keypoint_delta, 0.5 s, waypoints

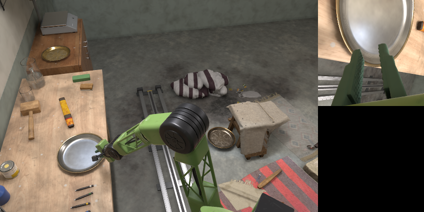R -320 1112 795, -57 73 38, -61 -68 41, 24. Base. Camera 2013, 0 69 72, 100 0 0

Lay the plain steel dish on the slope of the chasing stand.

R495572493498499498498499497 B500500500
